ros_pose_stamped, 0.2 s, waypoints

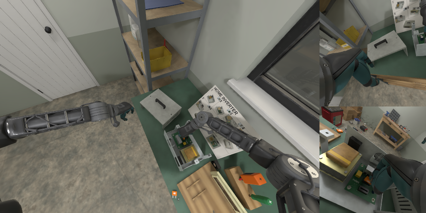R 463 -111 74, 0 -1 -100, -56 83 -1, 0, tips 21 44 80, 17 49 125, 6 43 75, -10 40 66. L 477 257 231, 0 0 -100, -94 35 1, 26, tips 15 -18 124, 15 -75 126, 7 -43 74, -10 -41 66. Base. Head 11 59. Camera 227 13 824, 51 10 -86, 20 -98 0
right_pose: {position: {x: 0.4635, y: -0.1115, z: 0.0741}, orientation: {x: 0.291, y: -0.957, z: 0.004, w: 0.001}}
right_gripper: {position: 0.0000}
right_thumb: {thumb_x: 0.0214, thumb_y: 0.0442, thumb_z: 0.0804}
right_index: {index_x: 0.0170, index_y: 0.0488, index_z: 0.1248}
right_middle: {middle_x: 0.0059, middle_y: 0.0433, middle_z: 0.0746}
right_ring: {ring_x: -0.0103, ring_y: 0.0401, ring_z: 0.0663}
left_pose: {position: {x: 0.4766, y: 0.2569, z: 0.2305}, orientation: {x: 0.572, y: -0.820, z: -0.002, w: 0.002}}
left_gripper: {position: 0.0262}
left_thumb: {thumb_x: 0.0149, thumb_y: -0.0179, thumb_z: 0.1243}
left_index: {index_x: 0.0152, index_y: -0.0751, index_z: 0.1255}
left_middle: {middle_x: 0.0066, middle_y: -0.0432, middle_z: 0.0744}
left_ring: {ring_x: -0.0099, ring_y: -0.0406, ring_z: 0.0659}
base: {forward: 0.0000, left: 0.0000, turn_left: 0.000}
head: {pan: 0.199, tilt: 1.028}

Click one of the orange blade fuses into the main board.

right_pose: {position: {x: 0.4635, y: -0.1118, z: 0.0878}, orientation: {x: 0.291, y: -0.957, z: 0.003, w: 0.000}}
right_thumb: {thumb_x: 0.0215, thumb_y: 0.0443, thumb_z: 0.0807}
right_index: {index_x: 0.0146, index_y: 0.0602, index_z: 0.1275}
right_middle: {middle_x: 0.0058, middle_y: 0.0431, middle_z: 0.0747}
right_ring: {ring_x: -0.0103, ring_y: 0.0401, ring_z: 0.0662}
left_pose: {position: {x: 0.4763, y: 0.2570, z: 0.2310}, orientation: {x: 0.572, y: -0.820, z: -0.002, w: 0.002}}
left_gripper: {position: 0.0265}
left_thumb: {thumb_x: 0.0148, thumb_y: -0.0180, thumb_z: 0.1243}
left_middle: {middle_x: 0.0066, middle_y: -0.0432, middle_z: 0.0745}
left_ring: {ring_x: -0.0099, ring_y: -0.0406, ring_z: 0.0660}
head: {pan: 0.200, tilt: 1.028}
